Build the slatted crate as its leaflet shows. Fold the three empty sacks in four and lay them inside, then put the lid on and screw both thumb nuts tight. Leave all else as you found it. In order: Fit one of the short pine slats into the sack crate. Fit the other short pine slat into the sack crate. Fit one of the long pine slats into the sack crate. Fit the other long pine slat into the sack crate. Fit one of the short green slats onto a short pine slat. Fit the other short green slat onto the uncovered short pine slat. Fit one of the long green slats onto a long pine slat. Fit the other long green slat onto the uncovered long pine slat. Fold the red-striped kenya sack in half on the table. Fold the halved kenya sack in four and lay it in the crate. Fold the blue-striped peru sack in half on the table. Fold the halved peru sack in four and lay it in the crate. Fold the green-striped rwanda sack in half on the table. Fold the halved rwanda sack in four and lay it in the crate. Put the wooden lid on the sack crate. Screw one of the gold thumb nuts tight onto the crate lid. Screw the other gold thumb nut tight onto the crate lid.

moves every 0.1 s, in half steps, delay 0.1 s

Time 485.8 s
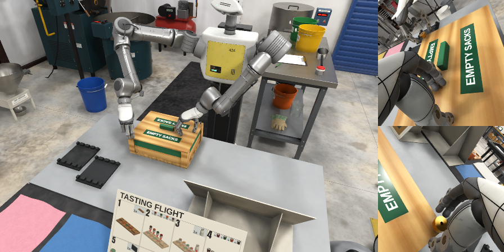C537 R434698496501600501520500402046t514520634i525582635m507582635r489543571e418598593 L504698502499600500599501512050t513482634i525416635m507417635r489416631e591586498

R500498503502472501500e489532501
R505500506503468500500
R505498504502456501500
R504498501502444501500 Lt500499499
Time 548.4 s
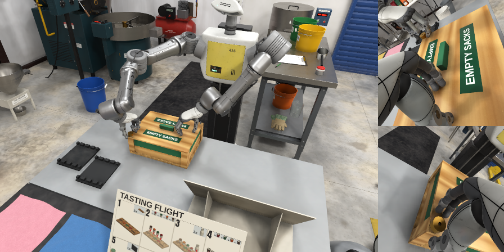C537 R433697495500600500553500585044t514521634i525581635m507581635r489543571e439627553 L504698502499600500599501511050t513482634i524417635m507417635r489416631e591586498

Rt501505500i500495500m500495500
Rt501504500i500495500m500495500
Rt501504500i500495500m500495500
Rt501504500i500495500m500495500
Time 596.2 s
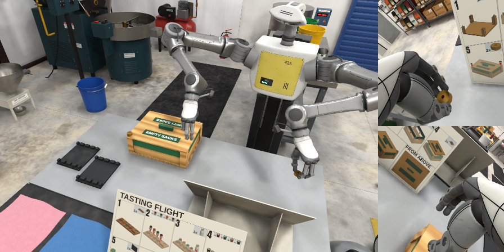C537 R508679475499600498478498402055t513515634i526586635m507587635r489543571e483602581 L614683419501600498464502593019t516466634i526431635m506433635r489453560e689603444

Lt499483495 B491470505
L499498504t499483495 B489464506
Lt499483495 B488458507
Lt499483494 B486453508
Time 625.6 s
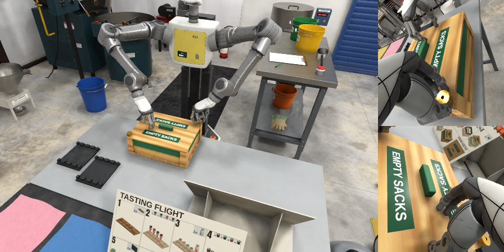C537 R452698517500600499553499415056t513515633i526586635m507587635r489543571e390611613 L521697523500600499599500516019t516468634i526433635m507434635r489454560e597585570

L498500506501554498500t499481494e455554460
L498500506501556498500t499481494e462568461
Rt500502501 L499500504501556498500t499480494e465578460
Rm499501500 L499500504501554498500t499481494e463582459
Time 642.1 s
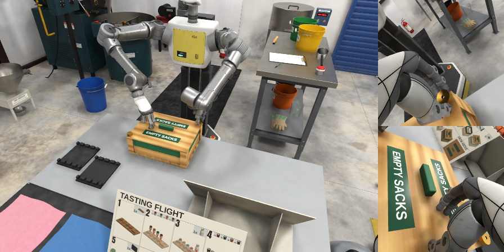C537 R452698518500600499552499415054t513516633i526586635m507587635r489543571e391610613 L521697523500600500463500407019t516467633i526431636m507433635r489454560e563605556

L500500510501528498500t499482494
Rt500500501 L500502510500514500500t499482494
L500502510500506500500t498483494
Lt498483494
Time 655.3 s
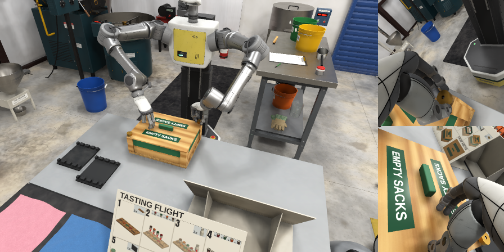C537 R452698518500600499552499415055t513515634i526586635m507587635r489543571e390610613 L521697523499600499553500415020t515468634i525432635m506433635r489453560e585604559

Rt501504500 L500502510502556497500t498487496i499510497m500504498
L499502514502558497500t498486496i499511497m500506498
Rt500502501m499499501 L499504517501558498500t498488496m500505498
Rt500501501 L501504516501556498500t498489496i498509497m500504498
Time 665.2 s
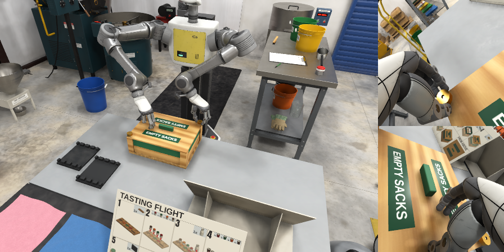C537 R452698517501600499552499415056t513514633i526586635m507587635r489543571e390611613 L521697523500600499409500542020t516468634i526431636m506432635r489457568e569597558

Lt501487496m500506498r500500497
Lt501487496r500500497
Lt501487496r500499497
L495500504502504501500t501487496r500499497
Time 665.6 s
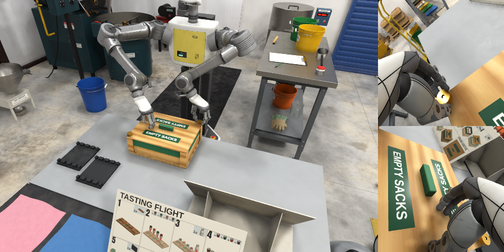C537 R452698517500600499553499415055t513515634i526586635m507587635r489543571e391610613 L521697523500600499409500542020t516468634i527431636m507432635r489457565e569597558

L495500504500514500500t501487496
L496500505500528500500t501485496i497511497m500507497r500499498
L496500505500542500500t501483495i497512497m500508497
L496500505500552500500t501483495r500499499
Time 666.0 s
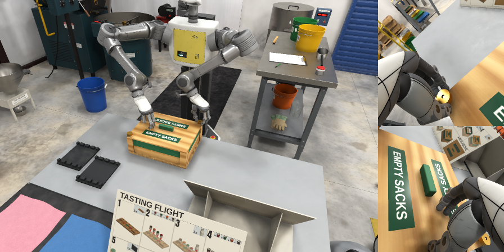C537 R452698517500600499553499415055t513515634i526586635m507587635r489543571e391610613 L522697523500600499416500554020t516468634i526431636m507432635r489455561e570596559

L496500505500556500500t501487496i499510497m500506497r500498499e537514501
L496500505500556500500t501486496
L495500504500554500500t501486496
L495500504500554500500t501484495i498511496m500508497
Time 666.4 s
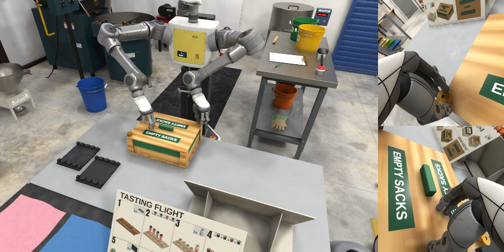C537 R452698517500600499553499415056t513515634i526586635m507587635r489543571e391610613 L522697523500600499440501580020t516468634i526432636m507432635r489453560e578595560

L494500505500556500500t501486496i498510497m500507498e546518506
L495500506502556501500t501483495i498510497m500508497e547516508
L495500506502554501500t501482495i498512497m500509497
Rt500501500 L494500505500554500500t502481494i498512496
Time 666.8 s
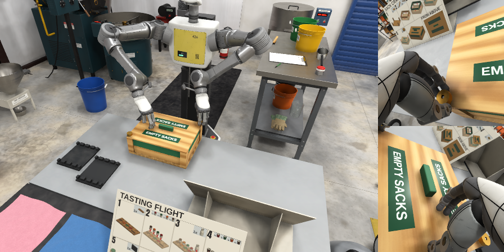C537 R452698517500600499553499415056t513514634i526586635m507587635r489543571e390610613 L522697523500600500482500598020t516468634i526432636m507432635r489453560e588595562

L495500504500556500500t501481494
L496500505502556501500t502480494e546518513
L496500505502556501500t502480493
L495500506502554501500t501482495i498510497m499508497e543530510
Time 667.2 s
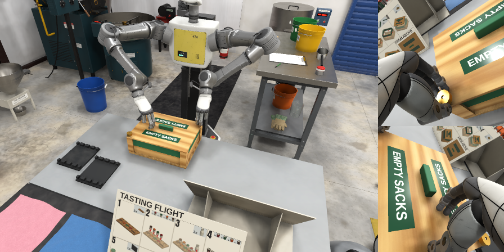C537 R452698517500600499553499415056t513514634i526586635m507587635r489543571e390610613 L522697523501600499522500598020t516468634i526432636m507432636r489453560e598596566

L495500506502554501500t501486496i498508497m500506497e538532509
Rt500502500 L496500505500556503500t501484495i498509497m500507497e525522507
L496500505499556502500t501484496m500506498
L496500505500554500500t502482495
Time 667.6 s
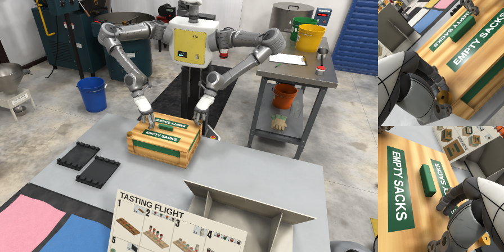C537 R452698518500600499553499415056t513514634i526586635m507587635r489543571e390610613 L521697523500600499559501581020t515469634i526433635m507433635r489453560e607598570

L496502505501554498500t502480494i498510497m500507497
L496502505503554500500t502479493i498511497m500508496
Rt500503500 L496502505502556501500t502479493
L496502505500556500500t502479493
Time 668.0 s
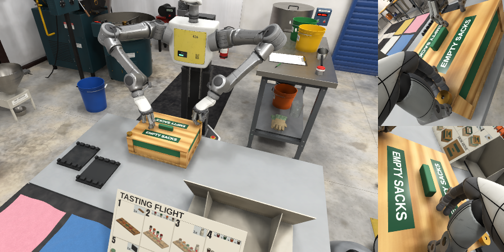C537 R452698518500600499553499415056t513514634i526586635m507587635r489543571e390610613 L521697523500600500586500551020t515469634i526433636m507433635r489453560e607593571

L496500505500554500500t502479494
L496500505501554498500t502480493m500507497e422496467
L496500505501554498500t502479493
L499502507501556498500t502479494i499509497m500506498e444536464
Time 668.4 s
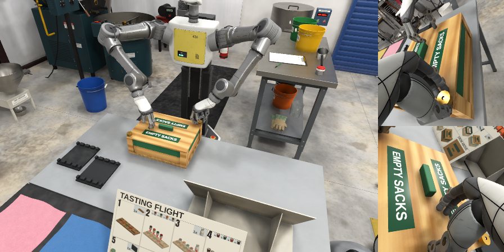C537 R452698518500600499553499415056t513514634i526586635m507587635r489543571e390610613 L521697523499600499599501513020t515469634i526433636m507433635r489453560e598586569

L498500506501556498500t502479494i499510497e455552463
Rt501504500 L499500504502554497500t502479494e462566461
L499502504502554497500t502480494e463576459
L501502506501554498500t502481494i498509497e462578461
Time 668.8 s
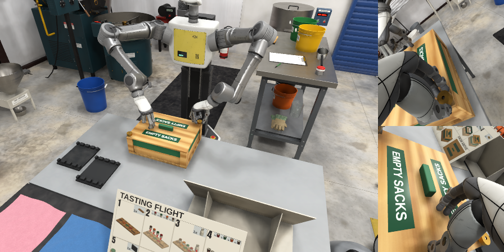C537 R452698517500600499552499415056t513514634i526586635m507587635r489543571e390610613 L521697523499600499597500477020t515469634i526433636m507433635r489453560e592588566

L499502507501554498500t502482495m499506498e459582461
L499502504501554498500t501487497i498507498m500504499e457588461
L499500504501554498500t501487497i499506498m500503499e451588462
L501500506500556497500t501487497e450592464
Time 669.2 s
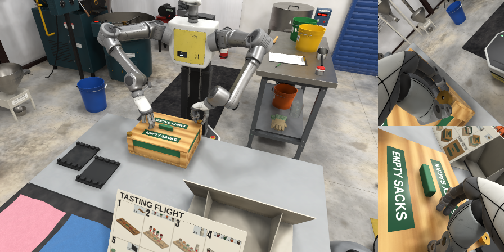C537 R452698518500600499552499415056t513515634i526586635m507587635r489543571e390610613 L521697523499600499577500436020t515469634i526433636m507433636r489453560e589596562

L501502506501554496500t501488497i499506498e444588467
L501502506502554497500t501487496
L499502507501554498500t501489497
L500502510501556498500t501489497
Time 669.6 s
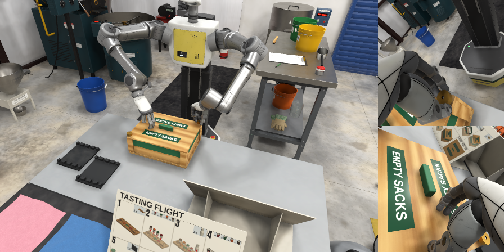C537 R452698518500600499552499415056t513515634i526586635m507587635r489543571e390610613 L521697523499600500546500411020t515468634i526432636m507432636r489453560e583604559

Rt501504500 L500502513502558497500t501487497i498509498m500505498
L499504514502558497500t501485495i498510497m500507497
L501504516502556497500t501486496m500506497
L501504516501556498500t501487496i499509497m500505498
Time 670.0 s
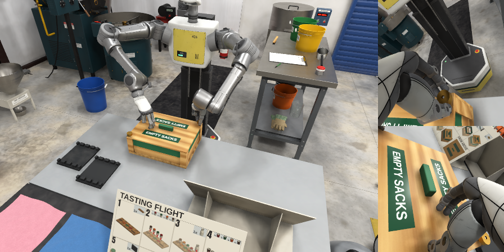C537 R452698518500600499552499415055t513515634i526586635m507587635r489543571e391610613 L521697522499600500507500400020t516468634i526432636m507432636r489453560e573606557

L501504516501558498500t501486496
L501502516500558497500t501485496i499509497m500506498
L500502513501556496500t501486496
L500502513502552497500t501486496e434536494
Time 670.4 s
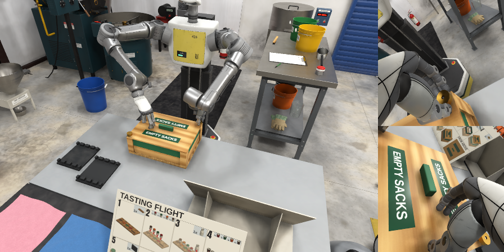C537 R452698518500600499552499415055t513515634i526586635m507587635r489543571e391610613 L521697523499600499467499406020t515468634i526432636m507432635r489453560e565605556

L500502510501542498500t501485496i498508498
L500502510501528498500t501485496
Rt500503500 L501500508500514497500t501485496
Rt500502500 Lt501485496
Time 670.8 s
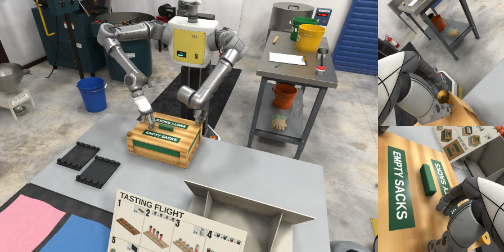C537 R452698518500600499552499415055t513516634i526586635m507587635r489543571e391610613 L521697522500600500444500417020t515468634i526432636m507432635r489453560e559603557

Lt501486496
L500502510t502484495i498510497
Lt501490498i499506499m500504499
Lt500498500i500501500m500501500
Lt500501500i500499500m500499500
hold
Lt500500499i500499500m500499500
Lt500501500i500499500m500499500
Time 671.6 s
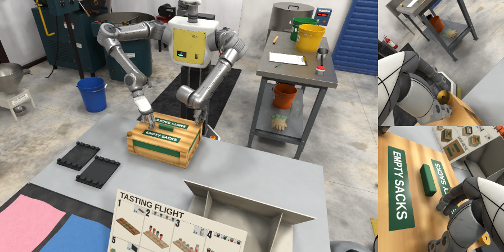C537 R452698518500600499552499415055t513515634i526586635m507587635r489543571e391610613 L521697522500600499443499418024t515470634i526430636m507430636r489453560e559602557

Lt499504500i500496500m500495500
Rt500502500 Lt499507500i500492500m500492500r500502504
Lt499509499i500490499m500490499r500501505
Lt499506499r500501506
Lt500503500r500501506
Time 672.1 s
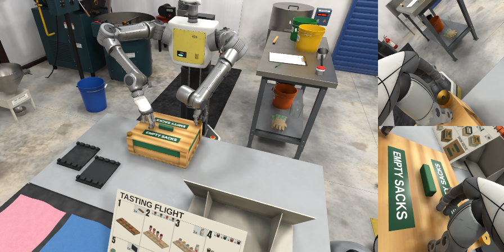C537 R452698518500600499552499415055t513515634i526586635m507587635r489543571e391610613 L521697522500600499443499418041t514478634i526421636m507421635r489454564e559602557

Lm500499500r500501505
Rt500501500 Lr500502504
hold
hold
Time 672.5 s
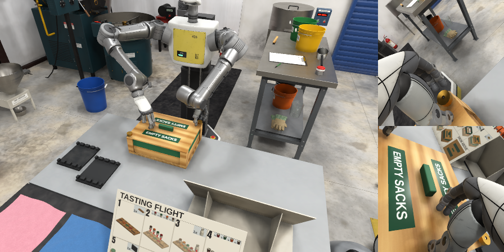C537 R452698518500600499552499415055t513515634i526586635m507587635r489543571e391610613 L521697522500600499443499418045t514480634i526419635m507419635r489457571e559602557

hold
L500504510
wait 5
L503502510
hold
hold
L500504510
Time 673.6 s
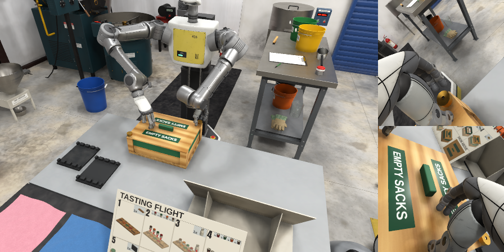C537 R452698518500600499552499415055t513515634i526586635m507587635r489543571e391610613 L521697523500600499443499418045t514480634i526419635m507419635r489457571e559602557

hold
hold
L500502510503490500500
L500502513503474500500
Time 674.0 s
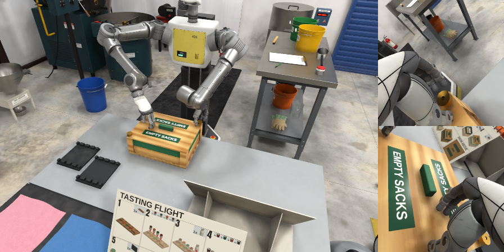C537 R452698518500600499552499415055t513515634i526586635m507587635r489543571e391610613 L521698523500600499444500417045t514480634i526419635m507419635r489457571e559602557

L502504514501454498500
L502506514501438498500
L502506514503430500500
L501504516502428501500
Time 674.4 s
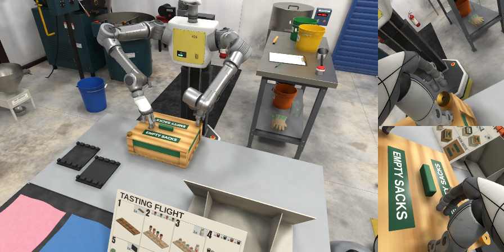C537 R452698518500600499552499415055t513515634i526586635m507587635r489543571e391610613 L521698523501600500478500402045t514480634i526419635m507419635r489457571e565605556

L501504516502426501500
L500502513502426501500e529546495
L501502508502426501500e530538498
L499500504500426500500
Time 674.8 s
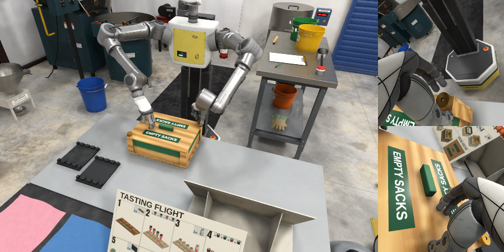C537 R452698517500600499553499415055t513515634i526586635m507587635r489543571e390610613 L521698523500600500532500405045t514480634i526419635m507419635r489457571e577606557

L500502503500426500500
L500502503500426500500
L502502504500424500500
L500502503499424502500
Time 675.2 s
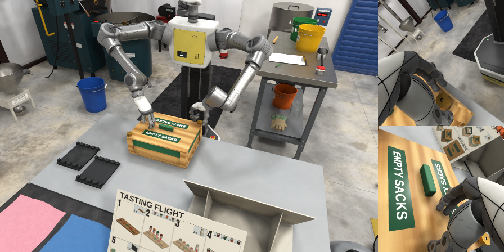C537 R452698518500600499553499415055t513515634i526586635m507587635r489543571e390610613 L521697523500600500576500435045t514480634i526419635m507419635r489457571e590603561

L500502503499426502500
L499502504500426500500
L499500504498426499500
Rt500500501 L499500504498426499500
